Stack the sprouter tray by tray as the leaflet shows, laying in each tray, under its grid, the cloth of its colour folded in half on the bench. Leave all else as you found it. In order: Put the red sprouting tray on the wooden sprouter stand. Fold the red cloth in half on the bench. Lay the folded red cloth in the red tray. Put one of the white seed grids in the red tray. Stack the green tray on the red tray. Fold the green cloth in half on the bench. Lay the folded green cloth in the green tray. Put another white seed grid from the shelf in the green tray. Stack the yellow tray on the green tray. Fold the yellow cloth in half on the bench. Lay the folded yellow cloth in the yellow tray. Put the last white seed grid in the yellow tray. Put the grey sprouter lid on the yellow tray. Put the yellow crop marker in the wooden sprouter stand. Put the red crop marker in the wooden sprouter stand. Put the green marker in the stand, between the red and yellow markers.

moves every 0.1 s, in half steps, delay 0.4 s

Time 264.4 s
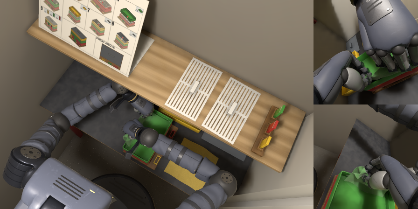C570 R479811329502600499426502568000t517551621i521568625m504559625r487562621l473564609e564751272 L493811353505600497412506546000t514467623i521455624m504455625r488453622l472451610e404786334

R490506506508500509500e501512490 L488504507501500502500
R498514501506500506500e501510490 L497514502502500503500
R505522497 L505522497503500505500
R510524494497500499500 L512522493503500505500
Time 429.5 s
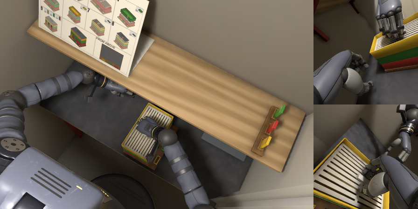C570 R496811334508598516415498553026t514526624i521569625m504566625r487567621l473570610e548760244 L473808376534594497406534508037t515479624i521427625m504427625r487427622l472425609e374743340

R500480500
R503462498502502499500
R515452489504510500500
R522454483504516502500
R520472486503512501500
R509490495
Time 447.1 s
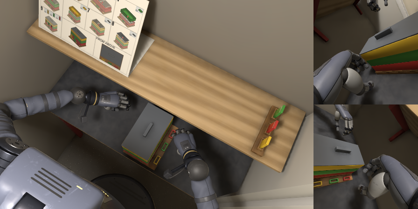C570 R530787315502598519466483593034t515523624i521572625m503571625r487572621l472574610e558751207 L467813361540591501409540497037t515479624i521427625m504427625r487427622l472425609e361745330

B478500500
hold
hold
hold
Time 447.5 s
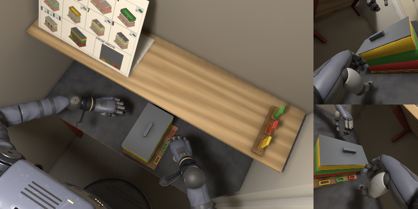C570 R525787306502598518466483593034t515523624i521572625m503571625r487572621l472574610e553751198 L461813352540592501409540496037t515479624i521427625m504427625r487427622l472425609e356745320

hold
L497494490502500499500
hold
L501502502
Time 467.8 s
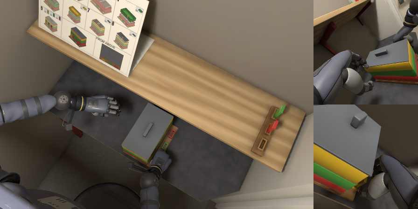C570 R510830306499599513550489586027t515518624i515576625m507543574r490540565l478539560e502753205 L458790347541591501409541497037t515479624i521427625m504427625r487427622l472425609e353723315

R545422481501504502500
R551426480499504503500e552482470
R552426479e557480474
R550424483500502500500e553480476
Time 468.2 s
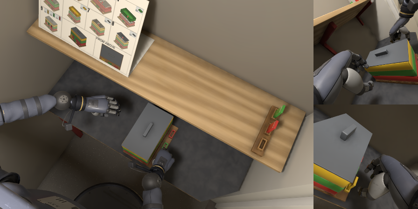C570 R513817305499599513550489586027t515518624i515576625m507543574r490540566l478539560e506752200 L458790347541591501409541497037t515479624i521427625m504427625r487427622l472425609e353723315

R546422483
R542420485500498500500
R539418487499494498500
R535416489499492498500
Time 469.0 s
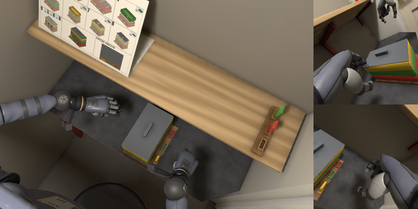C570 R532783297499599513551489586027t515518624i515576625m507543574r490540566l478539560e527744190 L458790347541591501409541497037t515479624i521427625m504427625r487427622l472425609e353723315

R531414494499494498500
R531414494499494498500
R531414494502496499500
R528412496503500498500
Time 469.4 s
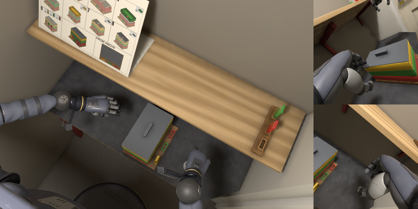C570 R539765295500599512546490588027t515518624i515576625m507543574r490540566l478539560e538737189 L458790347541591501409541497037t515479624i521427625m504427625r487427622l472425609e353723315

R526410497
R524412498502500496500
R525412499
R530414499503500498500
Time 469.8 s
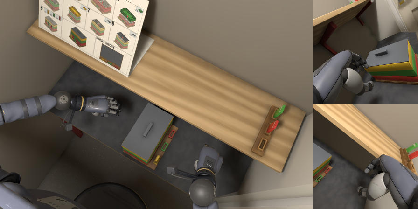C570 R546746293501599513543488590027t515518624i515576625m507543574r490540566l478539560e549729190 L458790347541591501409541497037t515479624i521427625m504427625r487427622l472425609e353723315

R537416500505500497500
R551428505503502498500
R567444512501506502500
R577460525499508503500
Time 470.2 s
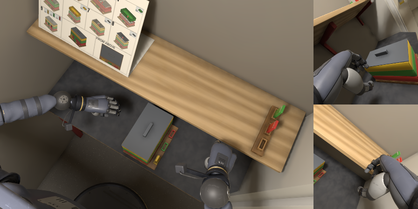C570 R551727293503599515543486589027t515518624i515576625m507543574r490540566l478539560e557722195 L458790347541591501409541497037t515479624i521427625m504427625r487427622l472425609e353723315

R581470536499510503500
R580478542499510503500
R577482545501508502500
R577486545501508502500
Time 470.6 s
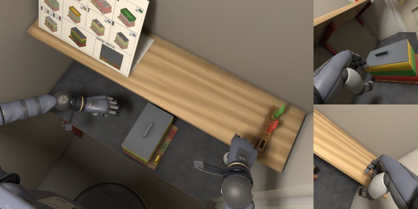C570 R563713295503599517545484588027t515518624i515576625m507543574r490540566l478539560e563715199 L458790347541591502409541497037t515479624i521427625m504427625r487427622l472425609e353723315

R580490546499508503500
R580500546498504501500
R581510543498498501500
R568516534497494502500
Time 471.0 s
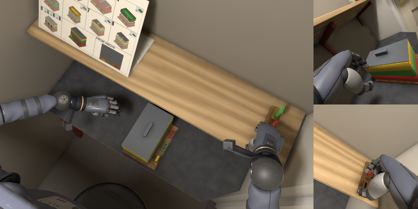C570 R581708304502599516551485585027t515518624i515576625m507543574r490540566l478539560e566711209 L458790347541591502409541497037t515479624i521427625m504427625r487427622l472425609e353723315

R550518526497494502500
R528514516
R509506504501498497500
hold
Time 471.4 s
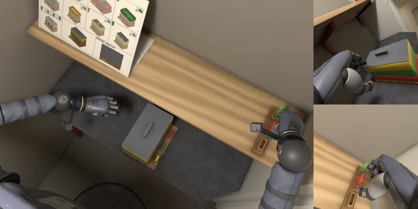C570 R598708313500599514552489584027t515518624i515576625m507543574r490540566l478539560e567707220 L458790347541591502409541497037t515479624i521427625m504427625r487427622l472425609e353723315

R499500498
Rt500501500i500498500
R501508502t501504500i501496500
R499516503t500500501i500499500
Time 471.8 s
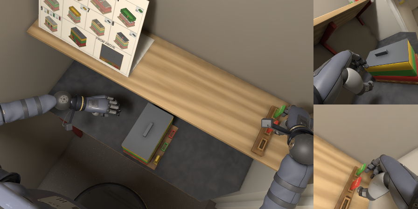C570 R603711316499599512550490586027t515518624i515576625m507543574r490540566l478539560e567706225 L458790347541591501409541497037t515479624i521427625m504427625r487427622l472425609e353723315

R498526501t500500501
R498536501i500501500
R500536500
R500528500
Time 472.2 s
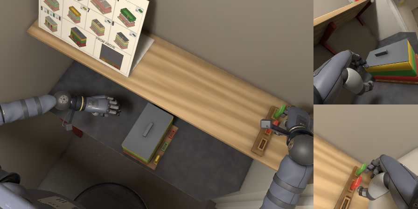C570 R603712316500599513550489586024t515520624i515574625m507543574r490540566l478539560e567706224 L458790347541591501409541497037t515479624i521427625m504427625r487427622l472425609e353723315

R501516502
R500506500
hold
hold
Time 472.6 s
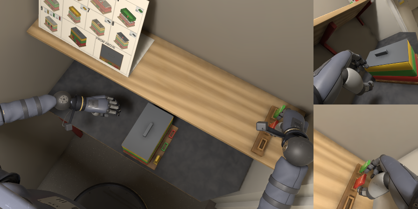C570 R603719316500599513550489586025t515519625i515575625m507543574r490540566l478539560e566709223 L458790347541591501409541497037t515479624i521427625m504427625r487427622l472425609e353723315

hold
hold
Rt500507500i500495500
hold
R503500501
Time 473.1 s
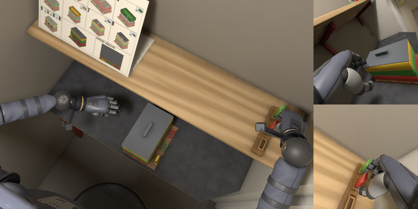C570 R603720316500599513550489586025t515519625i515575625m507543574r490540566l478539560e566710222 L458790347541591501409541497037t515479624i521427625m504427625r487427622l472425609e353723315

Rt500504500i500495500
Rt500506498i500495499
Rt501514496i501487497m500500498r500500497l501500498
Rt502519494i503483495m500500497
Rt501516496i502484496m500500497r500500497l501500497
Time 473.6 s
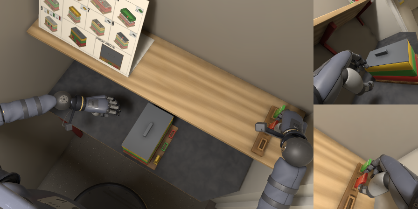C570 R603720316500599513550489586017t515525625i515570625m507543574r490540566l478539560e566710222 L458790347541591501409541497037t515479624i521427625m504427625r487427622l472425609e353723315

Rm500500497r500500497l501500497
Rt501514496i501486496m500500497r500500497
Rt501513497i502488497m500500497r500500497l500500498
Rt501511497i502490497m500500497r500500497l500500498
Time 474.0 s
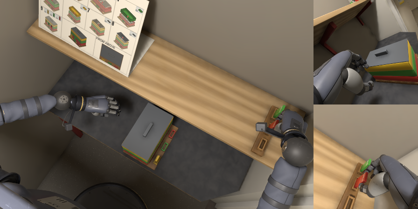C570 R603720316500599513550489586013t515528624i515568625m507543572r490540564l479539558e566710222 L458790347541591501409541497037t515479624i521427625m504427625r487427622l472425609e353723315

Rt501509498i501491498m500500497l500500498
Rt501508498i501492498m500500497r500501497l500501498
Rt501509498i501491498m500500497l500501498
R500498500m500501498
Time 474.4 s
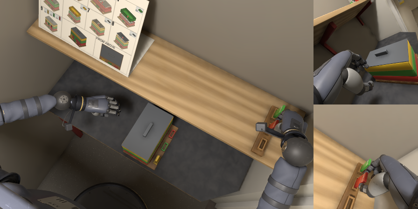C570 R603720316500599513550489586013t515528624i515567625m507543569r490540561l479539555e566710222 L458790347541591501409541497037t515479624i521427625m504427625r487427622l472425609e353723315

R500492500m500501498r499501499l500501499
R499486498
R499480498
R500476500m500501499r500502499l500501499
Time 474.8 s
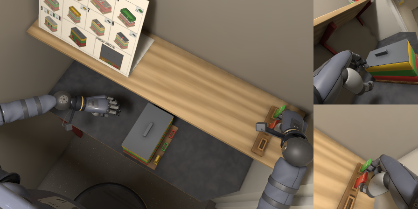C570 R603720316500599513550489586013t515527624i515568625m507543565r490541558l479540553e566710222 L458790347541591501409541497037t515479624i521427625m504427625r487427622l472425609e353723315

R498476501
R498478501
R500480500
R500486500
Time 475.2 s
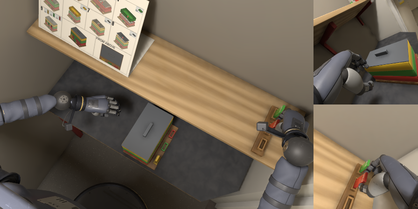C570 R603717316500599513550489586014t515527624i515568625m507544563r490541557l478541552e566709223 L458790347541591501409541497037t515479624i521427625m504427625r487427622l472425609e353723315

hold
hold
R482496497
R461492493
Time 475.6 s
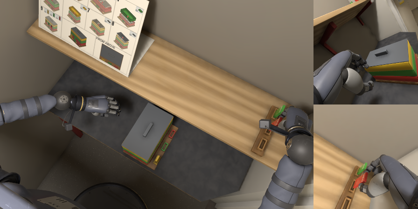C570 R603713316500599513550489586014t515527624i515568625m507545562r490543556l478542551e567707224 L458790347541591501409541497037t515479624i521427625m504427625r487427622l472425609e353723315

R438490485502500496500
R421492479
R415496469502498496500
R420500461502496499500
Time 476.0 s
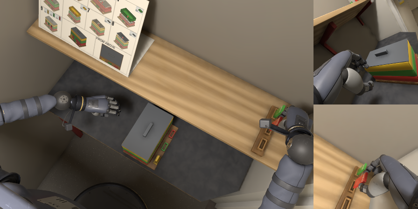C570 R602712316500599513550489586014t515527624i515568625m507545562r490543556l478542551e567707224 L458790347541591501409541497037t515479624i521427625m504427625r487427622l472425609e353723315

R423504455502496499500
R427508450502496499500
R429510446500496500500
R429512446500496500500
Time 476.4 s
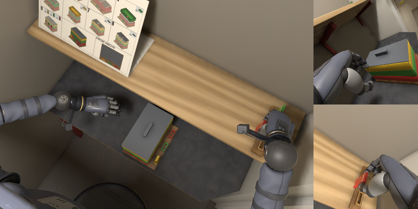C570 R586710312502599515549486586014t515527624i515568625m507545562r490543556l478542551e566711218 L458790347541591501409541497037t515479624i521427625m504427625r487427622l472425609e353723315

R427518450500494500500
R428524456499494498500
R434542474498496501500
R444560491497498502500
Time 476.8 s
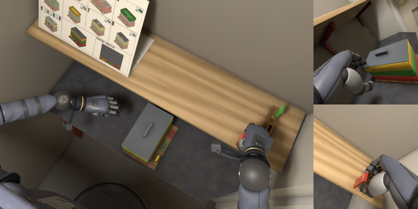C570 R571711302503599516547484587014t515527624i515568625m507545562r490543556l478542551e564714207 L458790347541591501409541497037t515479624i521427625m504427625r487427622l472425609e353723315

R456574500496498505500
R467580503
R473584502497500502500
R475586501497500502500
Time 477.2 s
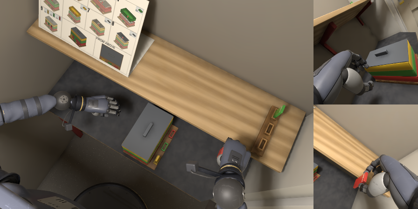C570 R555717293504599517544484588014t515527624i515568625m507545562r490543556l478542551e561717197 L458790347541591501409541497037t515479624i521427625m504427625r487427622l472425609e353723315

R480588502497500502500
R483588503497500502500
R489588504498502504500
R491588508
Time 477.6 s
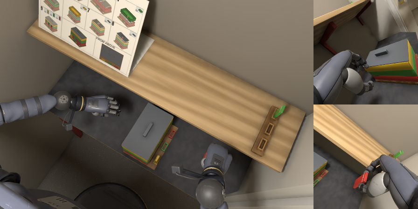C570 R548732293501599514543486589014t515527624i515568625m507545562r490543556l478542551e555724193 L458790347541591501409541497037t515479624i521427625m504427625r487427622l472425609e353723315

R495586515500502500500
R498584524500504500500
R500582532501504502500
R501580538501504502500
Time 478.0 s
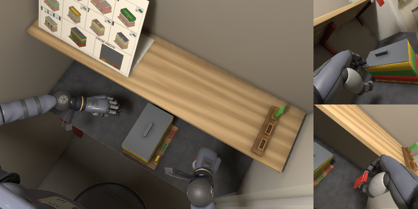C570 R544753293499599512544490589014t515527624i515568625m507545562r490543556l478542551e548730189 L458790347541591501409541497037t515479624i521427625m504427625r487427622l472425609e353723315

R502578540502504499500
R503576542502504499500
R504576544
R504576544500504500500
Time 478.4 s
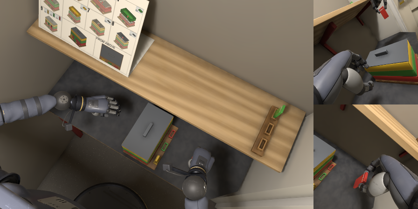C570 R543772298498599511546491588014t515527624i515568625m507545562r490543556l478542551e540737191 L458790347541591502409541497037t515479624i521427625m504427625r487427622l472425609e353723315

R502576543
R501574546
R502574547502502499500
R500574548
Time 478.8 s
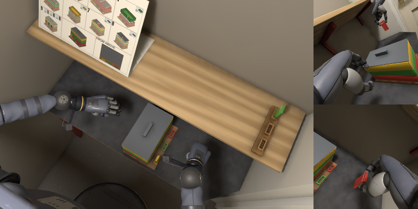C570 R544788307499599512548490587014t515527624i515568625m507545562r490543556l478542551e534743199 L458790347541591502409541497037t515479624i521427625m504427625r487427622l472425609e353723315

R501570550
R502566552
R502554543
R500538532
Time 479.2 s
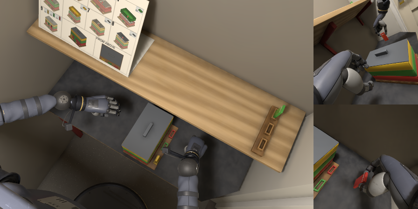C570 R544805317499599512550491586014t515527624i515568625m507545562r490543556l478542551e528747211 L458790347541591502409541497037t515479624i521427625m504427625r487427622l472425609e353723315

R502520515
hold
R501500497
hold
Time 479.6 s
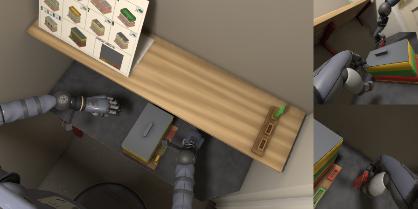C570 R544819328499599512550490586014t515527624i515568625m507545562r490543556l478542551e523747225 L458790347540591502409541497037t515479624i521427625m504427625r487427622l472425609e353723315

R498500501
R491500505
R483500510
R474500515
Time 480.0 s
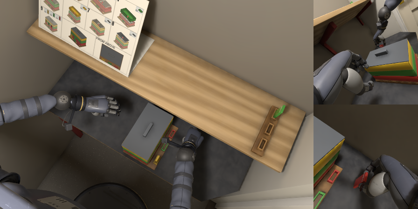C570 R544822330499599512550490586014t515527624i515568625m507545562r490543556l478542551e522747229 L458790347541591502409541497037t515479624i521427625m504427625r487427622l472425609e353723315

R464502518502500499500
R461502520
R461506520
R464508521
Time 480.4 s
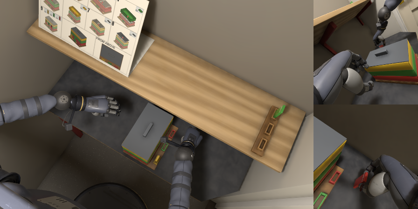C570 R543822331499599512550490586014t515527624i515568625m507545562r490543556l478542551e520747230 L458790347541591501409541497037t515479624i521427625m504427625r487427622l472425609e353723315

R464512521
R472512516
R481510511
R490504506
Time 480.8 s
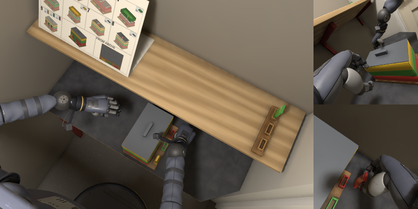C570 R535823335499599513550489586014t515527624i515568625m507545562r490543556l478542551e515748233 L458790347541591501409541497037t515479624i521427625m504427625r487427622l472425609e353723315

hold
hold
hold
hold
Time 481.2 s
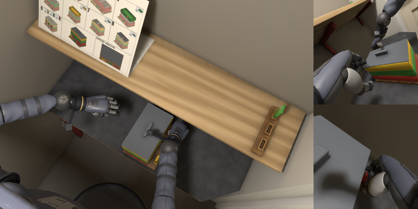C570 R529825339499599513550489586014t515527624i515568625m507545562r490543556l478542551e510748238 L458790347541591501409541497037t515479624i521427625m504427625r487427622l472425609e353723315

R500502500
R500504500499500498500
R500506500
R500508500
R502510499
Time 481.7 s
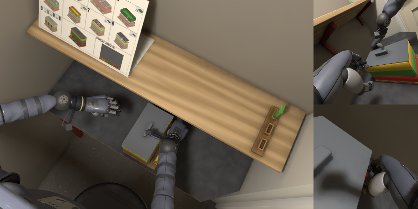C570 R528825339499599513550489586014t515527624i515568625m507545562r490543556l478542551e509748238 L458790347541591501409541497037t515479624i521427625m504427625r487427622l472425609e353723315

R502510499
R499510498
R500508500
R500508500
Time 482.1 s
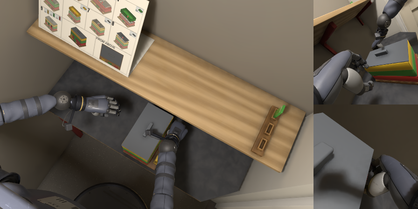C570 R528827339500599513550489586014t515527624i515568625m507545562r490543556l478542551e509747239 L458790347541591501409541497037t515479624i521427625m504427625r487427622l472425609e353723315

R500508500
R500508500
R500508500t500508499
R500508500
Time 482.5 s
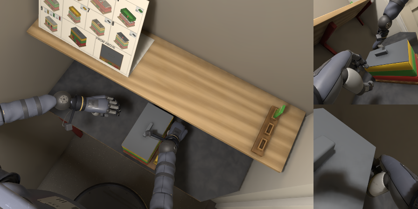C570 R528829339500599513550489586014t515527624i515568625m507545562r490543556l478542551e508747240 L458790347541591501409541497037t515479624i521427625m504427625r487427622l472425609e353723315

hold
R500500500t501508498i501493498
Rt501507498m500500501
hold
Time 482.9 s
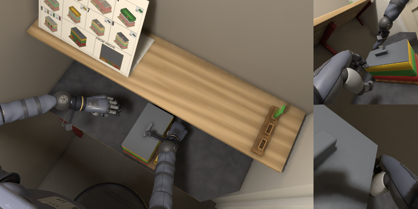C570 R528830339500599513550489586014t515527624i515568625m507545562r490543556l478542551e508747242 L458790347541591501409541497037t515479624i521427625m504427625r487427622l472425609e353723315

hold
hold
hold
Rt501507499i501494499
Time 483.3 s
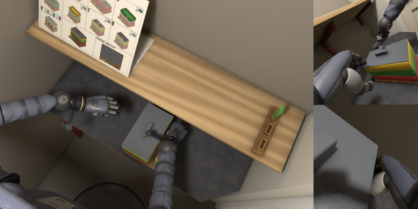C570 R528830339500599513550489586015t515526624i515567625m507545563r490543556l478542551e508746242 L458790347541591501409541497037t515479624i521427625m504427625r487427622l472425609e353723315

R502500499t500503500i500497500
Rt500499500i500501500
Rt500498500i500502500
Rt500497500i500503500
Rt500496500i500504500
Rt500493500i500506500m500499504r500499502l500499501
